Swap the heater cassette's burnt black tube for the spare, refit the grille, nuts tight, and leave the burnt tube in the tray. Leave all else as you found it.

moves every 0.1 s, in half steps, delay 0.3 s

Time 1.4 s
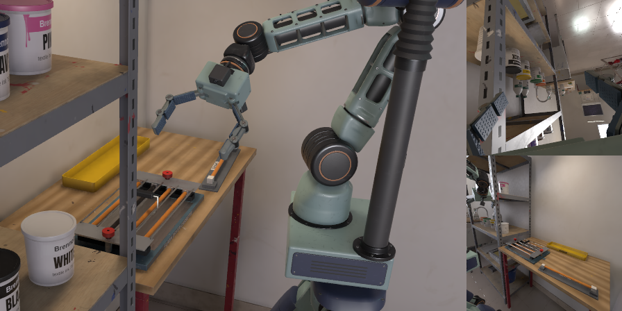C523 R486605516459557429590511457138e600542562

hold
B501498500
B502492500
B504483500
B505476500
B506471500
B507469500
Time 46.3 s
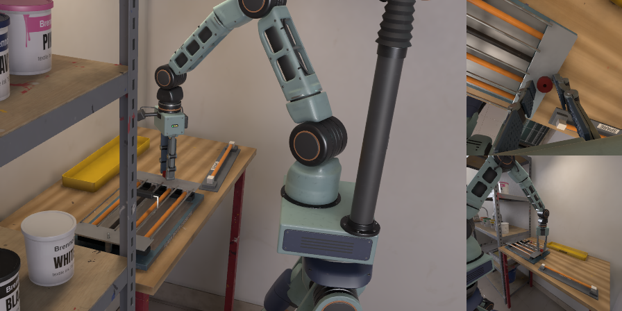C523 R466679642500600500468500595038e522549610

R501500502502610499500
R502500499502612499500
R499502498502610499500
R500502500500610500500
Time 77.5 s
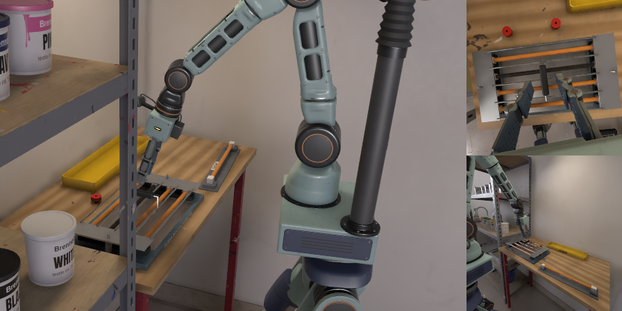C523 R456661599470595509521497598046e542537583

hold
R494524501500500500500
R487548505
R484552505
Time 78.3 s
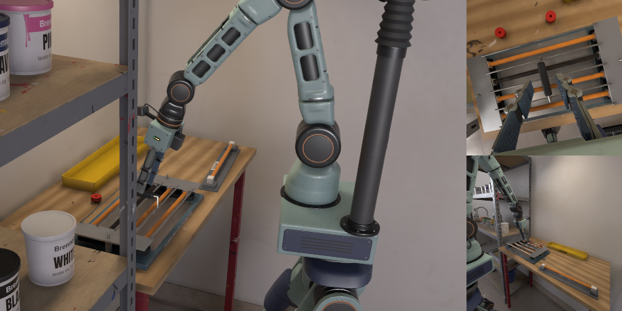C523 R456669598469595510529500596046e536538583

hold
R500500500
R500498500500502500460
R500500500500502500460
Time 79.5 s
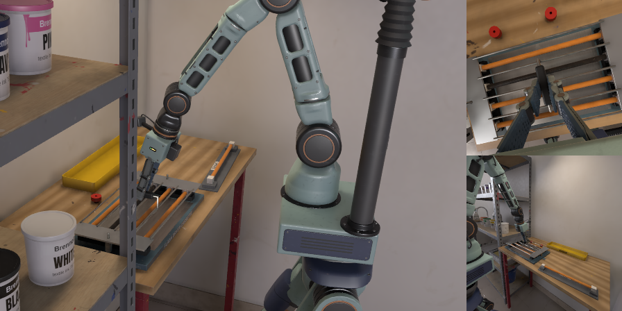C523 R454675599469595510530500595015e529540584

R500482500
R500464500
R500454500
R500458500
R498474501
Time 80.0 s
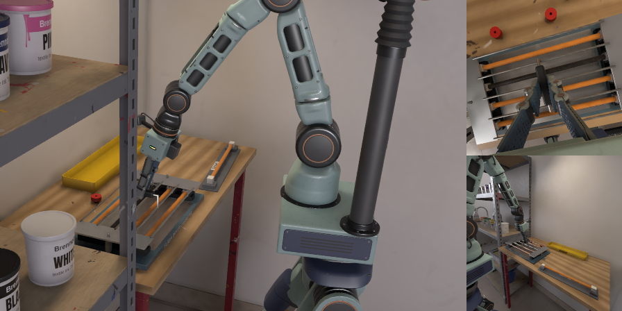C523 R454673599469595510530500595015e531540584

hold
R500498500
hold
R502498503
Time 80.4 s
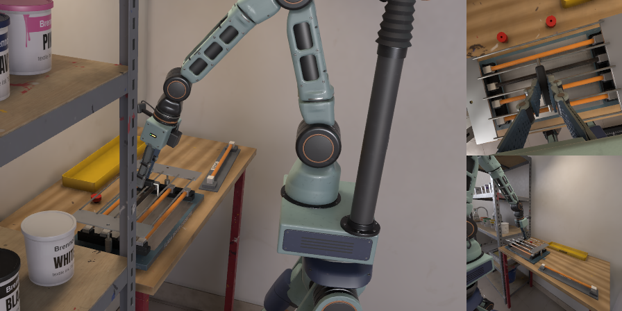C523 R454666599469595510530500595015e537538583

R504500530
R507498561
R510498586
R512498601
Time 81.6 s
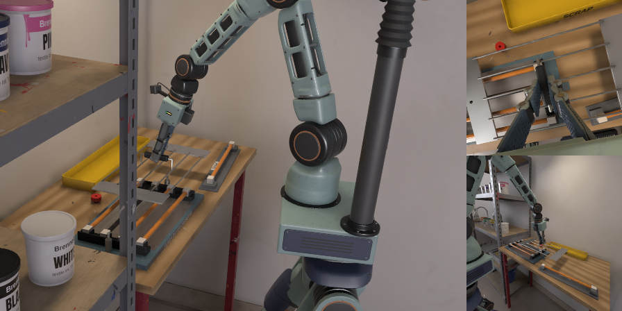C523 R460666643469595509530500596015e535540599

R514500612
R514500612
R513498610
R512498609
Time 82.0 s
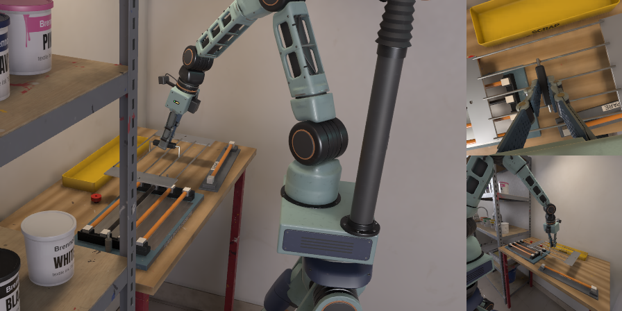C523 R463666667469595509529500596015e533545611

R512506609
R511518604
R509548576
R505574545503500501500
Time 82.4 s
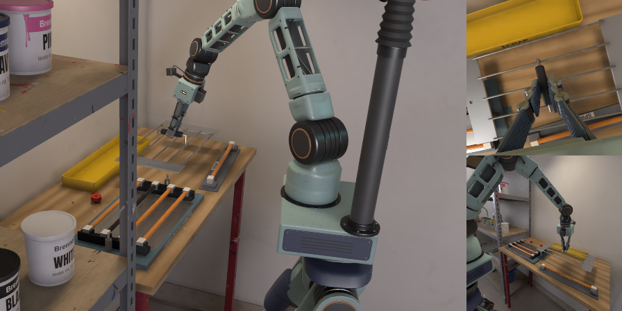C523 R466666692469595509529500596015e532552624

R501576518
R501558502
R502540496500500500500
R501526497
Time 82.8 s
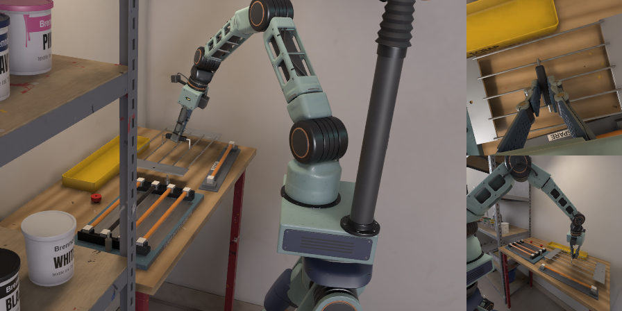C523 R468679706469595510529500596015e530563637

R499514498
R499502498
hold
hold
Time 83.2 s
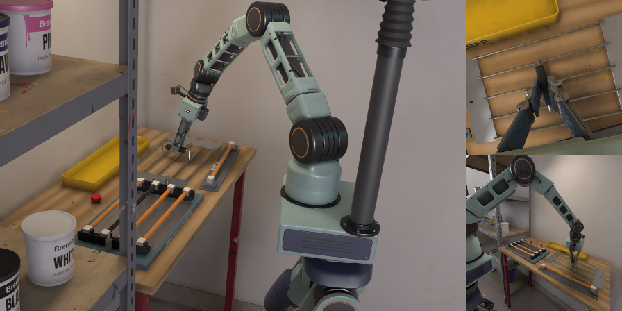C523 R468687706469595510529500596015e528567641

R500502500500500500525
hold
hold
hold
hold
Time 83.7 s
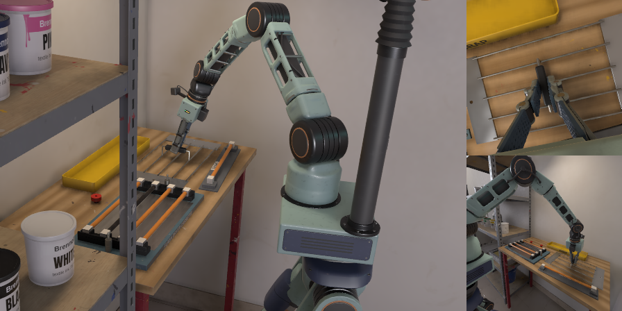C523 R468687706469595510529499596017e528568642

hold
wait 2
R510472497500496500500
R517446490502490499500
R519432473506480499500
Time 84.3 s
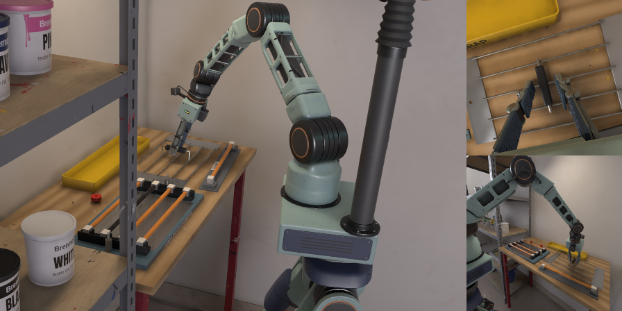C523 R468687706469595510529499596041e528568642

R513436454510470497492
R501456430511466496500
R490480411511466496500
R483496402510466497500
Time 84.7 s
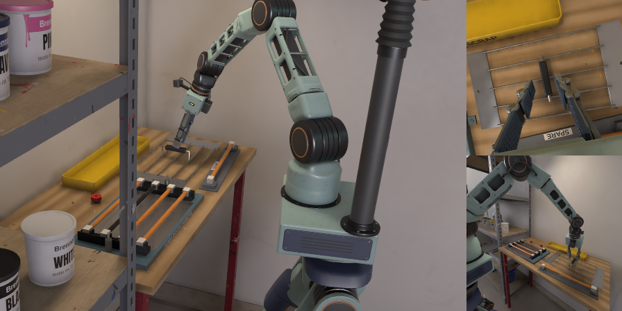C523 R471678703469595510521497598040e532561637

R483498402510464497500
R484498401510464497500
R482500400510464497500
R483500402511466496500
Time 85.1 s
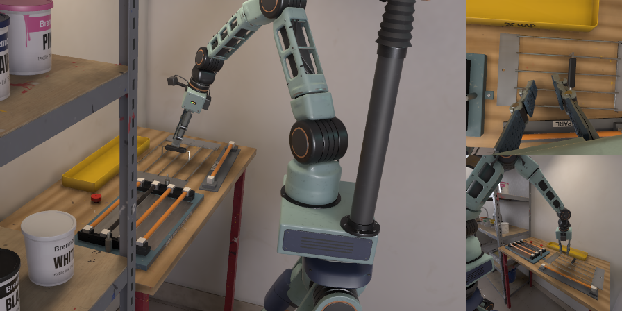C523 R469672685469595510496488599032e536551626

R483500402511466496500
R482500400510466497500
R482502400510464497500
R483500402510464497500
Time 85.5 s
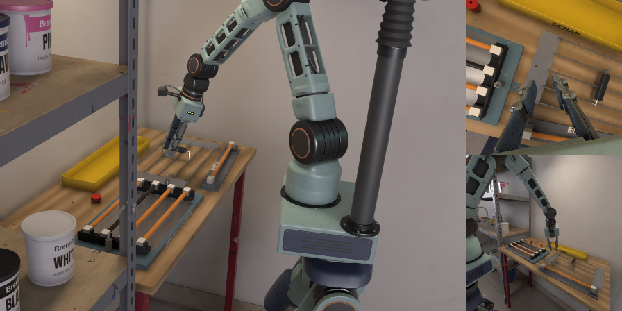C523 R465672664469595510470480593032e536546616

R483500399510464497500
R484500401510466497500
R483500402511466496500
R483502402511466496500
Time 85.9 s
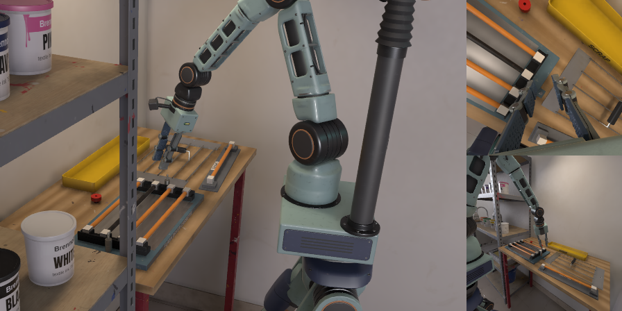C523 R461672642469594510446474580032e536542606

R483502402510464497500
R483500406510466497500
R484500412510466497500
R487502429510466497500
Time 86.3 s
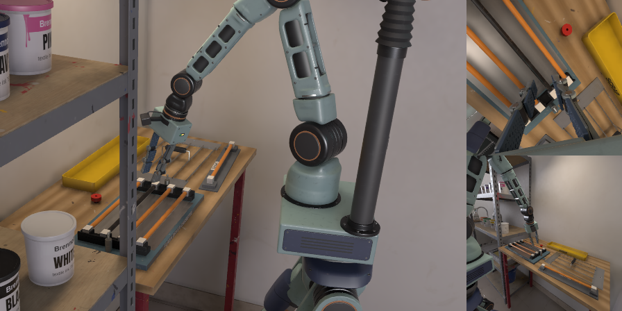C523 R457672621469595510427469561032e534540596

R491502452510468497500
R496500477506480499500
R498500492
R500500500
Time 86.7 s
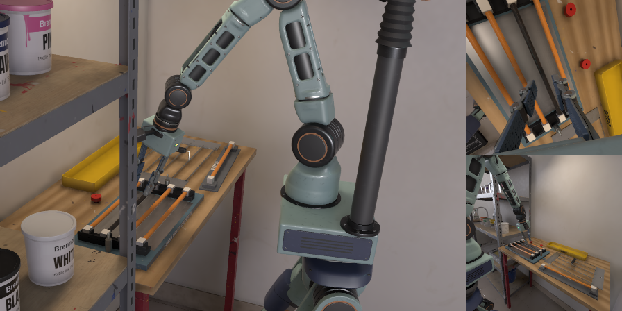C523 R453672602469595510413468537032e532540589

hold
R498504501
R493524504
R489544509
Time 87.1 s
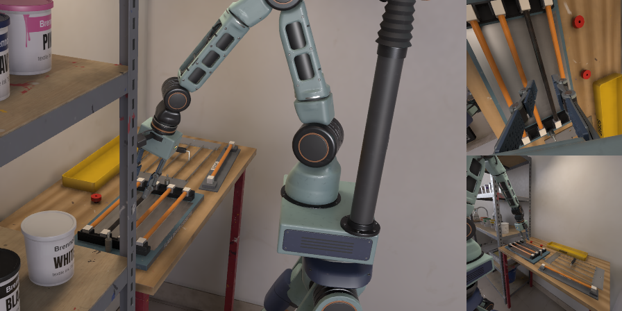C523 R452672599469594510410467528032e532540588

R486550508
R489544504
R490536503
R491530505500500500500
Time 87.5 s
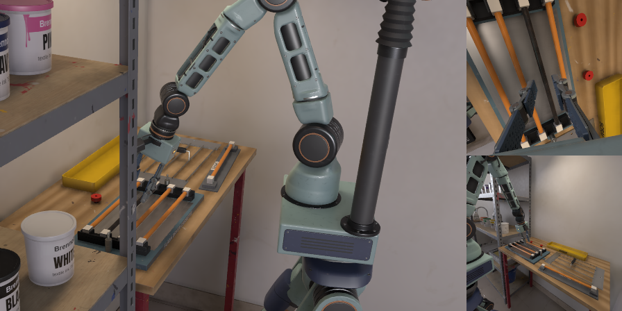C523 R451677600469595510410467528032e527542589

R495516503
hold
hold
R500500500500500500467
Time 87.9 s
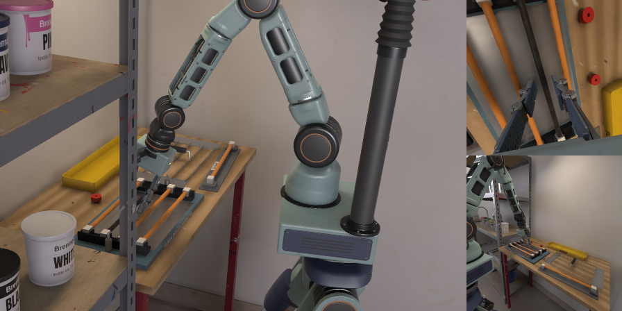C523 R449685601469595510410468528032e518546590

hold
hold
hold
hold
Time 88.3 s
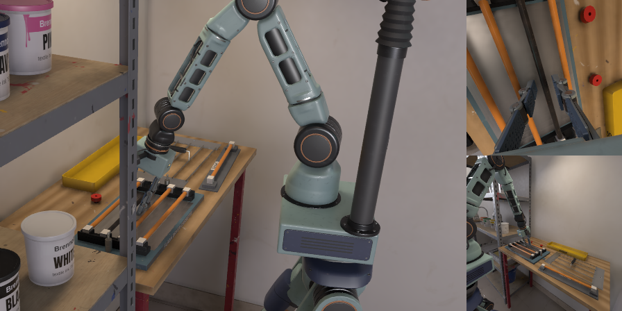C523 R449686601469595510410467528030e518546589

hold
hold
hold
R500480500
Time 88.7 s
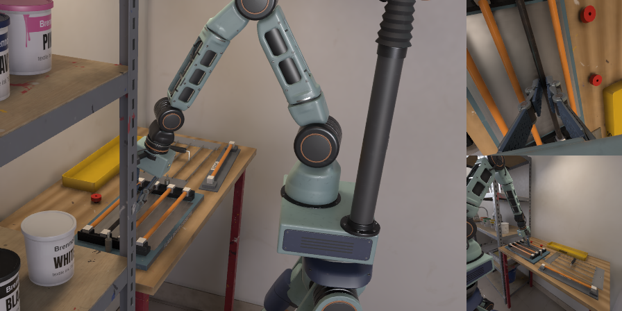C523 R449686601469595510410468528011e518546590

R498458504
R492440518
R483440538
R469460566
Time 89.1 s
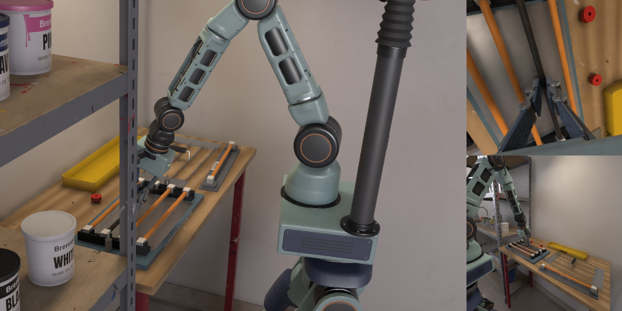C523 R449685601469595510410468528011e519546590

R457482589
R452496601
R453500603
R456500599
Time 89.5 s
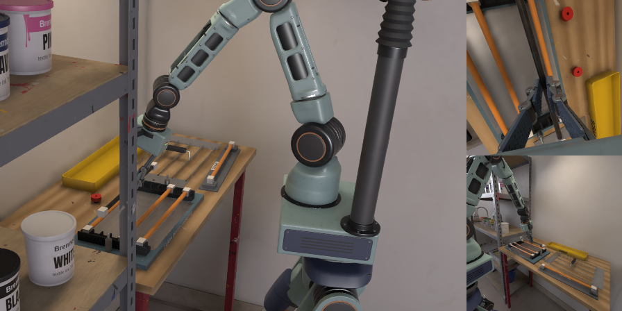C523 R445673609469595510410468528011e526543596

R455500595
R462500582501500502500
R471500563
R485500534
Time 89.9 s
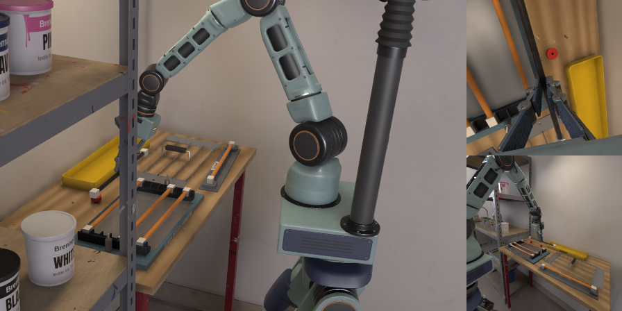C523 R435673631470595509409468528011e521549610

hold
R500498500
hold
hold
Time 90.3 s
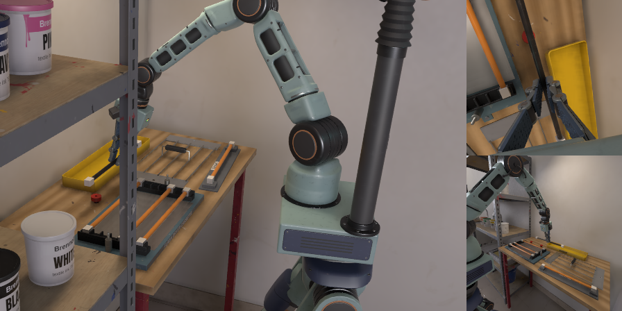C523 R429673645469595509409468528011e519555618

hold
R491502524
R479504551
R470506577
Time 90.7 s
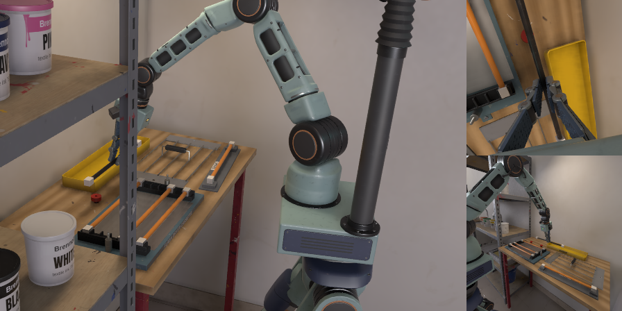C523 R429673645469595510410468528011e519555618

R466506589
R463506593
R463506595
R464510594
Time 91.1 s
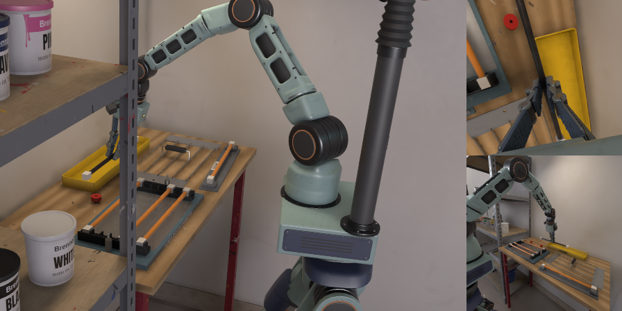C523 R425674657470595509409468528011e516560624

R466518589
R473542569
R482564545
R491564521
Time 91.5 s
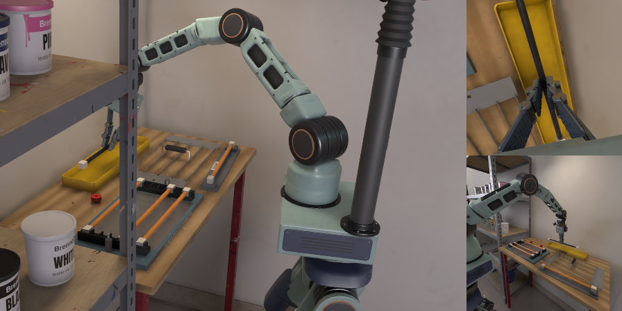C523 R417676678470595509409469528011e511573635

R497550506
R500536500
R501526497
R500512500
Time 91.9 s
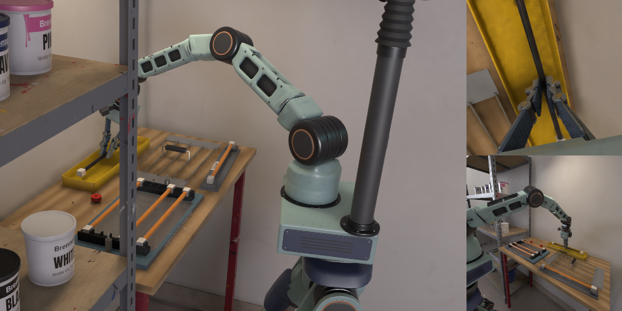C523 R414688687469595509409468528011e506587641

hold
R500500500
hold
R500500500500500500511
